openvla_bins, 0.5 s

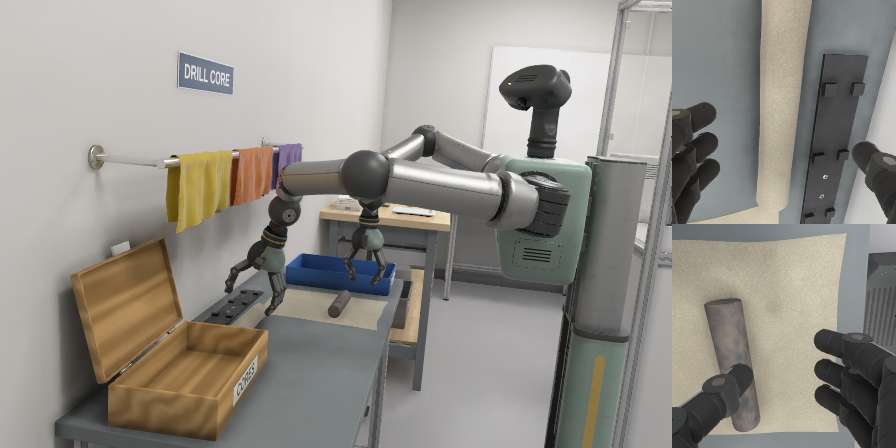R 82 153 1703, -8 98 17, 98 11 -19, 44, tips 0 -32 145, 23 30 147, 0 30 147, -23 30 146. L -206 179 1439, -37 90 22, -91 -40 13, 98, tips 0 60 145, 23 -56 147, 0 -56 147, -23 -56 147. Base. Camera 534, 7 -98 -17

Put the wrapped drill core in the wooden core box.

128 128 128 128 128 128 89 128 128 128 128 128 128 128 128 128 128 128 128 124 143 131 128 128 128 144 128 119 128 128 136 128 128 137 128 128 136 128 128 128 128
